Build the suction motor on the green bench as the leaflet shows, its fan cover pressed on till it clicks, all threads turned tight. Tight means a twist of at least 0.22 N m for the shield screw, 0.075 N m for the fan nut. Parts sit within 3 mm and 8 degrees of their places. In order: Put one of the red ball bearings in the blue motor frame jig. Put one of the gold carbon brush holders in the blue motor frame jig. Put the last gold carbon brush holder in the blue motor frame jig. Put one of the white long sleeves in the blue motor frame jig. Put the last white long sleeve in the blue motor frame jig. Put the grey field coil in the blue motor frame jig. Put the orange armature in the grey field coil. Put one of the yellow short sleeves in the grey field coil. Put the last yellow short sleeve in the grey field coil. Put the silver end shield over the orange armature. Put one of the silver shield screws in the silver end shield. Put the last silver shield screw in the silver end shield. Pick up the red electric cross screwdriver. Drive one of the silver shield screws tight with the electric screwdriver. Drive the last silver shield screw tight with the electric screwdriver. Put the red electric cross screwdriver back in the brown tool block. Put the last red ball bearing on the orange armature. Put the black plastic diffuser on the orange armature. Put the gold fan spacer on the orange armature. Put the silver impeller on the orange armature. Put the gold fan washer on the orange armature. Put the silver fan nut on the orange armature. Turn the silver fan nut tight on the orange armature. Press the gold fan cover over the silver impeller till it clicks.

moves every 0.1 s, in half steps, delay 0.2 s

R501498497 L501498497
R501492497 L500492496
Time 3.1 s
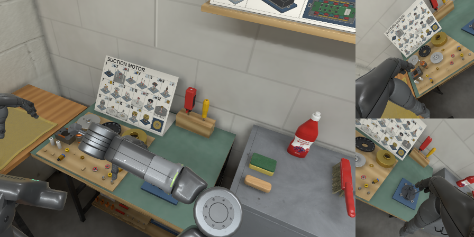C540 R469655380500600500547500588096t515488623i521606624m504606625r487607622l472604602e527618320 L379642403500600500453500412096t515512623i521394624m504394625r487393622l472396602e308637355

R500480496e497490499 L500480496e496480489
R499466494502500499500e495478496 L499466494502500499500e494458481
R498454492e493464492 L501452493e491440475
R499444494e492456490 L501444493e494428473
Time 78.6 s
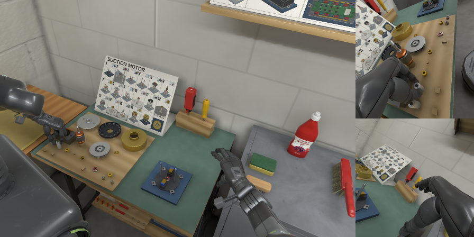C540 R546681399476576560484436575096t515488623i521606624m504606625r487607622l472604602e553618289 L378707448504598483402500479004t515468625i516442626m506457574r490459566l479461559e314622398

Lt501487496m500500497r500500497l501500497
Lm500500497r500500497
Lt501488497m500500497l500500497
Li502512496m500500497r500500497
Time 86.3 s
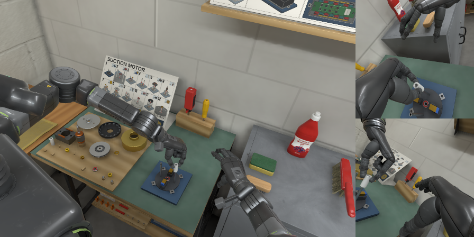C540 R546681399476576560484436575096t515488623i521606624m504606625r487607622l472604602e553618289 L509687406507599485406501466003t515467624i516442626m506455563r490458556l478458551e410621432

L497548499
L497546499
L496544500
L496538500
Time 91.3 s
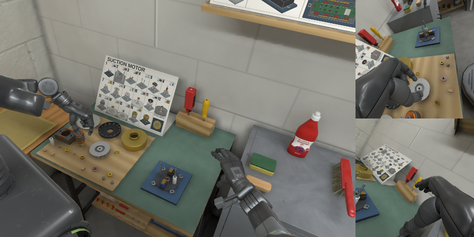C540 R546681399476576560484436575096t515488623i521606624m504606625r487607622l472604602e553618289 L412681438502599483400501492014t515473624i515433625m507456574r490459566l478461559e321620408

L388518537500510500500
L390518536500510500500
L391520535501508502500
L409534530501508502500
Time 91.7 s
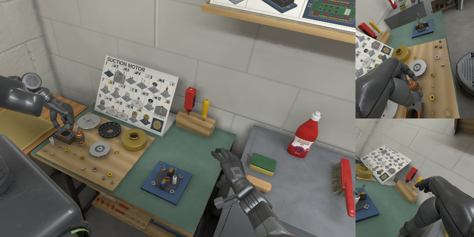C540 R546681399476576560484436575096t515488623i521606624m504606625r487607622l472604602e553618289 L389685445501598483400501499014t515473624i515433625m507456574r490459566l478461559e315620400

L428550523499506503500
L459550513
L487538505501502502500
L500520500
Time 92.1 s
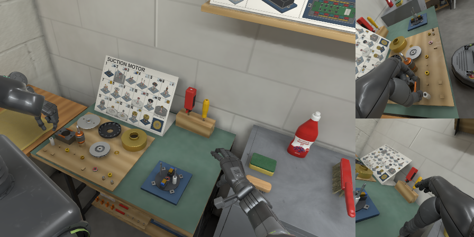C540 R546681399476576560484436575096t515488623i521606624m504606625r487607622l472604602e553618289 L370692452500598482400501504014t515473624i515433625m507456574r490459566l478461559e315620399

hold
hold
hold
hold
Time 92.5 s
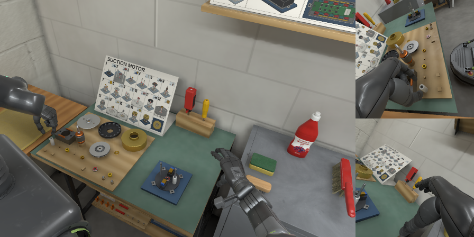C540 R546681399476576560484436575096t515488623i521606624m504606625r487607622l472604602e553618289 L368697452499598483400500505014t515473624i515433625m507456574r490459566l478461559e316620401

hold
hold
L505498497
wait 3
L504508498
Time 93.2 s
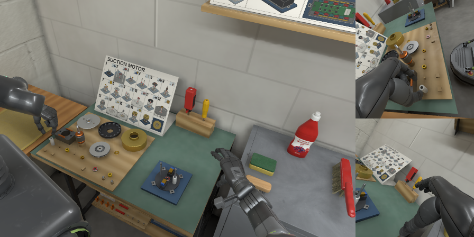C540 R546681399476576560484436575096t515488623i521606624m504606625r487607622l472604602e553618289 L368697452499599483400500505014t515473624i515433625m507456574r490459566l478461559e316620401

L504518495
L504532495
L505540497
L504538498
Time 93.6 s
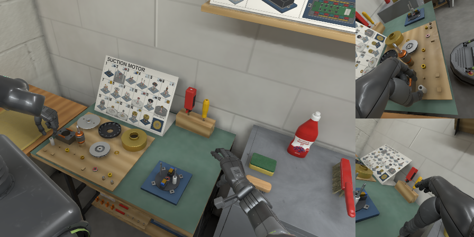C540 R546681399476576560484436575096t515488623i521606624m504606625r487607622l472604602e553618289 L369700452499598483400500505014t515473624i515433625m507456574r490459566l478461559e316620402

L501528497
L501514497
hold
hold
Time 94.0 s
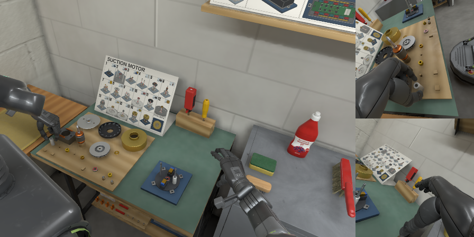C540 R546681399476576560484436575096t515488623i521606624m504606625r487607622l472604602e553618289 L369707452499598483400500505014t515473624i515433625m507456574r490459566l478461559e319621405

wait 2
Lt500495500i500505500
hold
Lt500495500i500505500
Lt499496500i500505500
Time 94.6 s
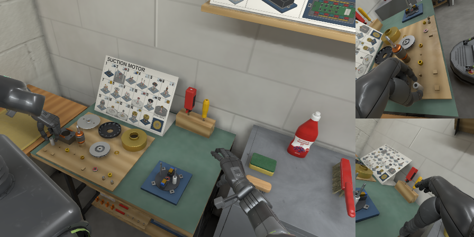C540 R546681399476576560484436575096t515488623i521606624m504606625r487607622l472604602e553618289 L369707452499598483400500505011t515471624i515435625m507456574r490459566l478461559e319621405

Lt499496500i500505500
Lt500496500i501505500
Lt500498499i500503499
Lt501494498i501506498m500500499r500500498l501500499
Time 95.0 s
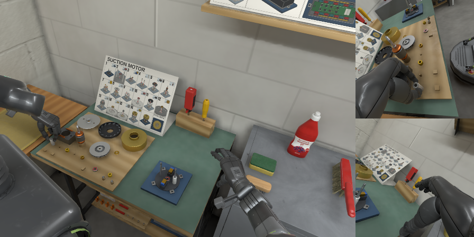C540 R546681399476576560484436575096t515488623i521606624m504606625r487607622l472604602e553618289 L369707452499599483400500505004t515467625i515440626m507456574r490459566l478461559e319621405

Lt501490496i501510496m500500497r500500497l501500497
Lt502488496i502511496
Lm500500497r500500497
Lm500500497r500500497l501500498
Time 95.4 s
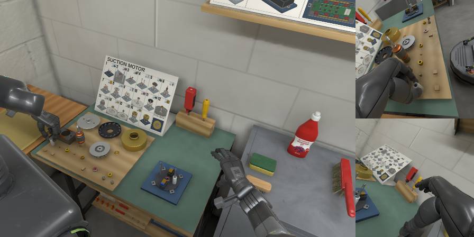C540 R546681399476576560484436575096t515488623i521606624m504606625r487607622l472604602e553618289 L369707452499599483400500505003t515466624i516441625m507456572r490459564l479460558e319621405

Lt501489497m500500497l501499498
Lm500500497r500500497l500499498
Lm500500497l500500498
L502496499m500500497r500500497l500500498
L502486499
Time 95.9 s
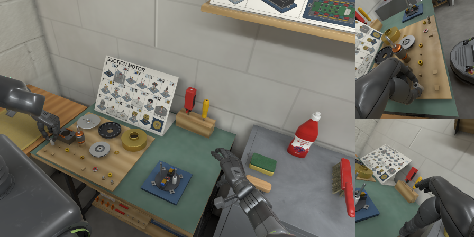C540 R546681399476576560484436575096t515488623i521606624m504606625r487607622l472604602e553618289 L369707452499599483400500505003t515466624i516441625m507456568r490459561l479460555e319621405

L502470499m500500497r500499498l500499498
L505444497
L512422493
L534410488m500499499r499499499l500499499
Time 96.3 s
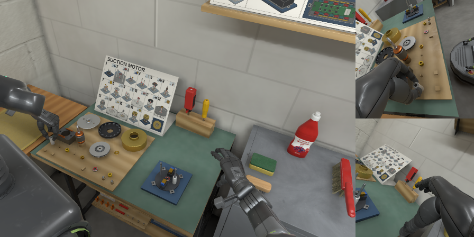C540 R546681399476576560484436575096t515488623i521606624m504606625r487607622l472604602e553618289 L369705452499599483400500505003t515466624i516441625m507456565r490459558l479460552e318621404

L558414482500498500500
L581434473500492500500
L599458468498488501500r500499499
L607476466497488499500
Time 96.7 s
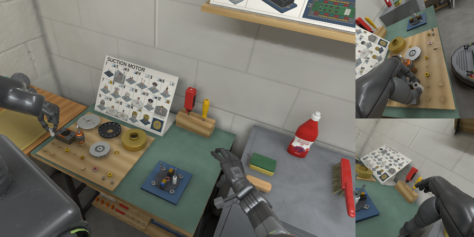C540 R546681399476576560484436575096t515488623i521606624m504606625r487607622l472604602e553618289 L375689450499599483400500504003t515466624i516441625m507455563r490458557l478458551e315620399

L610486464499490498500
L608490463500490500500
L609490462500490500500
L609488465501490497500
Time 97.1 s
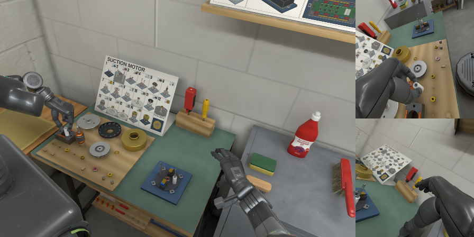C540 R546681399476576560484436575096t515488623i521606624m504606625r487607622l472604602e553618289 L396683444500598482400500497003t515466624i516441625m507455563r490457556l478458551e317620403

L610488464501490497500
L609490462500490500500e554498557
L608490463500490500500e563494557
L608488463500490500500
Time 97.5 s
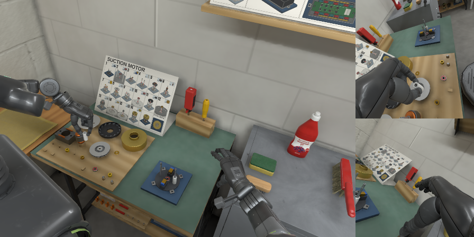C540 R546681399476576560484436575096t515488623i521606624m504606625r487607622l472604602e553618289 L418682436502598483400500490003t515466624i516441625m507455563r490457556l478458551e325620411

L608488463499488498500
L609488465501488497500
L606490464502490499500
L609490462502490499500e606490547
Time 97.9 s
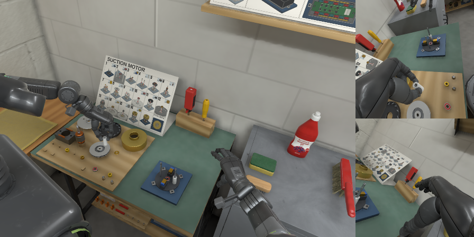C540 R546681399476576560484436575096t515488623i521606624m504606625r487607622l472604602e553618289 L440680429502598482401499483003t515466624i516441625m507455563r490457556l478458551e339619423

L608490463500490500500e609486540
L608488463499488498500
L606488464500488500500
L608488463502490499500
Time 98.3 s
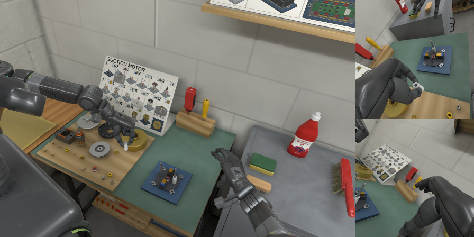C540 R546681399476576560484436575096t515488623i521606624m504606625r487607622l472604602e553618289 L462678423504598483403500477003t515466624i516441625m507455563r490457556l478458551e359617432

L605490463502490499500
L594498467501490497500
L579506473501492497500e588504495
L546516484
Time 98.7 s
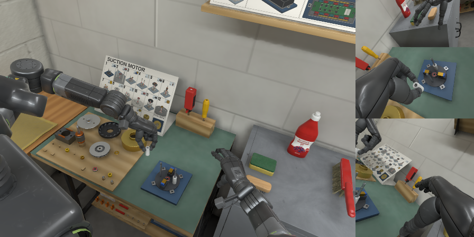C540 R546681399476576560484436575096t515488623i521606624m504606625r487607622l472604602e553618289 L484676416504598483405499470003t515466624i516441625m507455563r490457556l478458551e382617436

L515522494
L497518499
hold
hold
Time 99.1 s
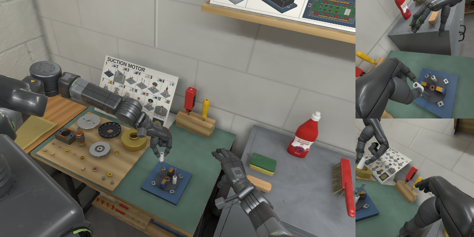C540 R547681399476576560484436575096t515488623i521606624m504606625r487607622l472604602e553618289 L495679412506599484406500467003t515466624i516441625m507455563r490457556l478458551e394619435

Lt502489497
hold
hold
hold
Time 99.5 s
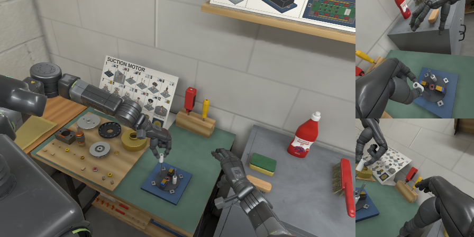C540 R546681399476576560484436575096t515488623i521606624m504606625r487607622l472604602e553618289 L495680412506598484406500466003t515466624i516441625m507455563r490457556l478458551e394620435

hold
hold
L494498501
hold
hold
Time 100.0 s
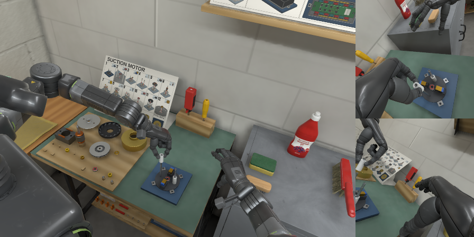C540 R546681399476576560484436575096t515488623i521606624m504606625r487607622l472604602e553618289 L495680412506598484406500466003t516466624i516441625m507455563r490457556l478458551e394620435

hold
L497500499
L499504498501500502500
L500506500
L500506500
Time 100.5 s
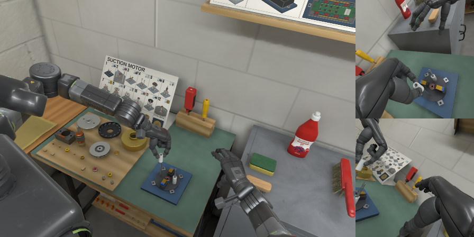C540 R546681399476576560484436575096t515488623i521606624m504606625r487607622l472604602e553618289 L494681412506598484406500466003t516466624i516441625m507455563r490457556l478458551e393620435

L498504501502500499500
hold
hold
hold
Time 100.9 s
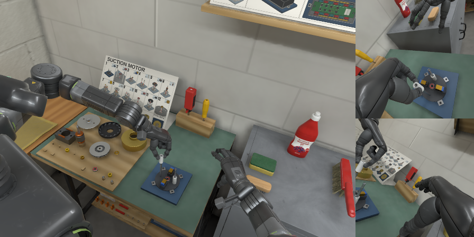C540 R546681399476576560484436575096t515488623i521606624m504606625r487607622l472604602e553618289 L494682412505599485406500466003t516466624i516441625m507455563r490457556l478458551e394620435

hold
L497502499
L497508499
L497510499
L497510499
hold
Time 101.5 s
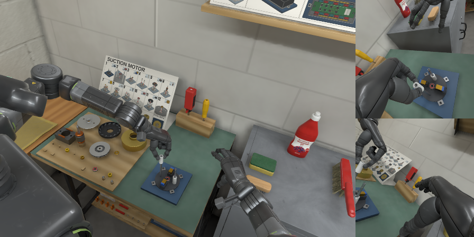C540 R546681399476576560484436575096t515488623i521606624m504606625r487607622l472604602e553618289 L494683412506599485406500466003t516466624i516441625m507455563r490457556l478458551e394621435

hold
hold
L497498499
hold
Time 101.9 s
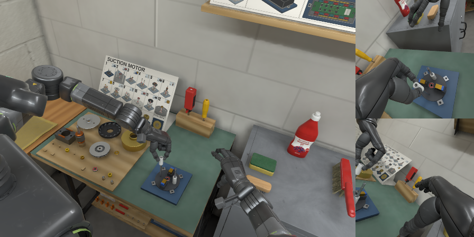C540 R546681399476576560484436575096t515488623i521606624m504606625r487607622l472604602e553618289 L494685412506599485406500467003t516466624i516441625m507455563r490457556l478458551e394622435

hold
L497508499
L497520499
L497534499
L497544499
L497548499
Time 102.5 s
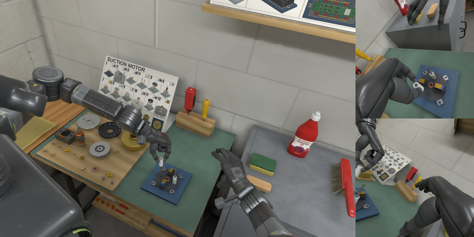C540 R546681399476576560484436575096t515488623i521606624m504606625r487607622l472604602e553618289 L494687412506599485406500467003t516466624i516441625m507455563r490457556l478458551e394623435

L497548499e505524497
L497546499e507522496
L496546497e504526495
L497538499e504526495
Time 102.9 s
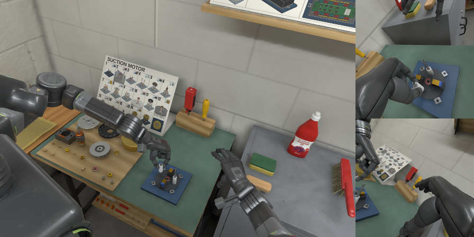C540 R546681399476576560484436575096t515488623i521606624m504606625r487607622l472604602e553618289 L494697412506599485406500467003t516466624i516441625m507455563r490457556l478458551e395629435

L497530499e503520496
L497514499e504508498
L497504499
hold
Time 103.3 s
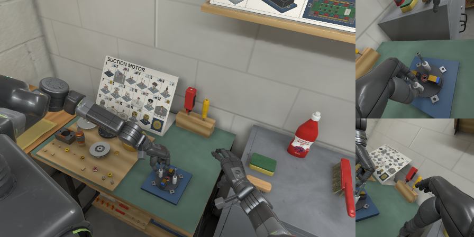C540 R546681399476576560484436575096t515488623i521606624m504606625r487607622l472604602e553618289 L494705412506599485406500467003t516466624i516441625m507455563r490457556l478458551e396633434

hold
Lt501494498i501505498
Lt500501500i500501500
Li500499500
Lt500502500i500499500
Lt500502500i500498500
Lt500503500i499497500
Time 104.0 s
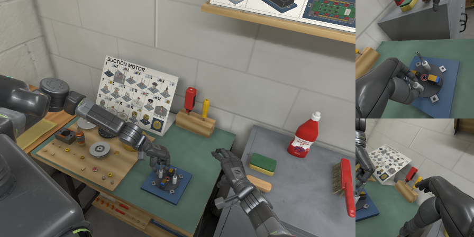C540 R546681399476576560484436575096t515488623i521606624m504606625r487607622l472604602e553618289 L494705412506599485406500467005t516467624i516440626m507455563r490457556l478458551e396633434

Lt500503500i499496500
Lt500503500m500500503r500502503l500501501
Lm500501507r500502506l501502505
Li500499500m499501504r500502506l500502504
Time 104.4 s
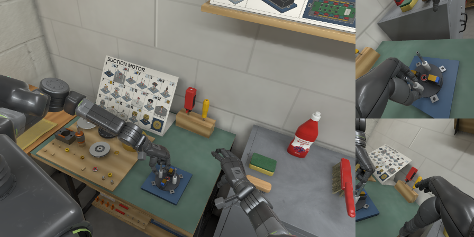C540 R546681399476576560484436575096t515488623i521606624m504606625r487607622l472604602e553618289 L494705412506599485406500467010t515470624i515437625m507455563r490457556l478458551e396633434

Lm499501506r500500503l501501506
Lm499499504r500500502l500501504
Lr500500502l501501504
Lm500500502r500500502l500500502
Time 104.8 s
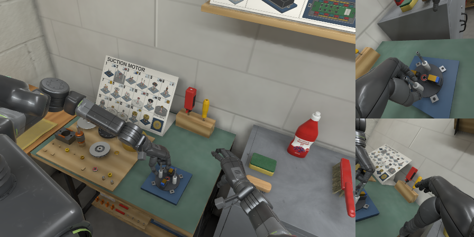C540 R546681399476576560484436575096t515488623i521606624m504606625r487607622l472604602e553618289 L494705412506599485406500467012t515472624i515434625m506456568r490460562l478460556e396633434

Lm500500502r500500502
L497496499r500500502
L497486499m500500502
L498468501
L493442504
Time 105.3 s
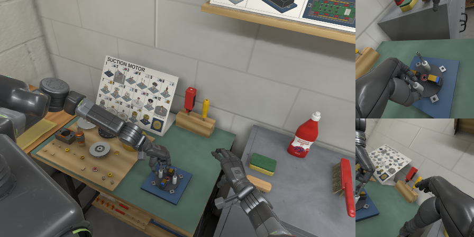C540 R546681399476576560484436575096t515488623i521606624m504606625r487607622l472604602e553618289 L494705412506599485406500467012t515472624i515434625m506456573r490460565l478461560e396633434

L485418506
L467406514
L445408521502498499500e439442509
L422428532503486501500e421452505
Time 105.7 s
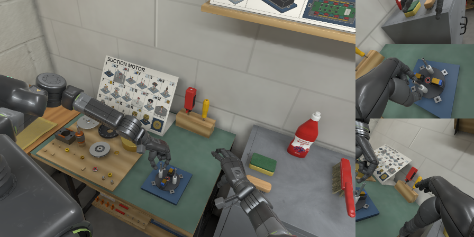C540 R547681399476576560484436575096t515488623i521606624m504606625r487607622l472604602e553618289 L493695413506599485406500466012t515472624i515434625m506456574r490460566l478461560e394628435

L407452538504476503500e410470499
L394476545505472504500e400486493
L393490546504476503500e398494485
L391498547502478504500e394498478
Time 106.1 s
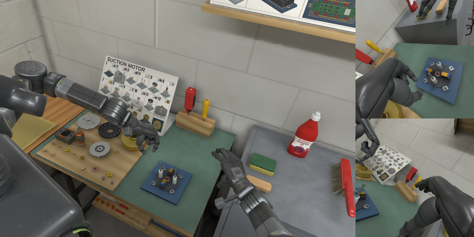C540 R546681399476576560484436575096t515488623i521606624m504606625r487607622l472604602e553618289 L480680419507599488409501459012t515472624i515434625m506456574r490460566l478461560e379619436

L391498547502478504500e395496471
L391498547505478504500
L393498546504480503500
L393498546502480504500
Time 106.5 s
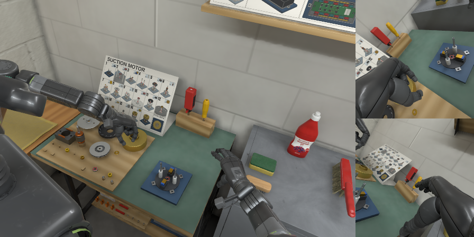C540 R546681399476576560484436575096t515488623i521606624m504606625r487607622l472604602e553618289 L458679428507599491417500444012t515472624i515434625m506456574r490460566l478461560e357618432

L392500544502478504500
L391498547503478505500
L391498547503478505500
L393498546503480505500
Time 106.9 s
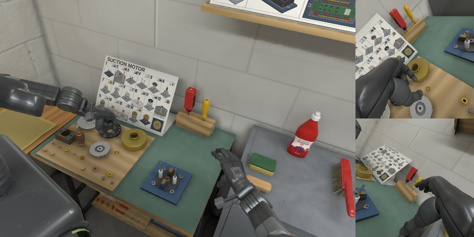C540 R546681399476576560484436575096t515488623i521606624m504606625r487607622l472604602e553618289 L437679438506600494426500432012t515472624i515434625m506456574r490460566l478461560e337619422

L394498545503480505500
L393498546503478505500
L394498547502478504500
L394500547502478504500
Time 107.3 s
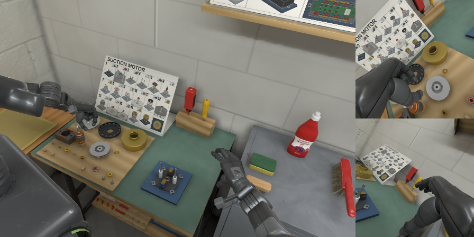C540 R546681399476576560484436575096t515488623i521606624m504606625r487607622l472604602e553618289 L415679447504600497437500422012t515472624i515434625m506456574r490460566l478461560e322620409

Re499500498 L397506545503478505500e465508444
L406524541503478505500e473510455
L421544535504482503500
L443568525502490504500
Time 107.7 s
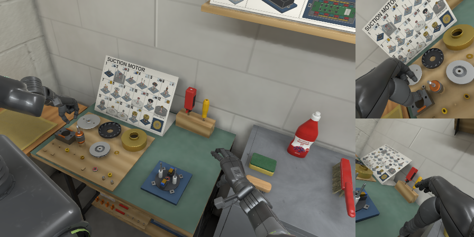C540 R546681399476576560484436575096t515488623i521606624m504606625r487607622l472604602e553618289 L393680457502600498450499414012t515472624i515434625m506456574r490460566l478461560e313620396

L465578515501496502500
L485564506
L496542502
L502520499
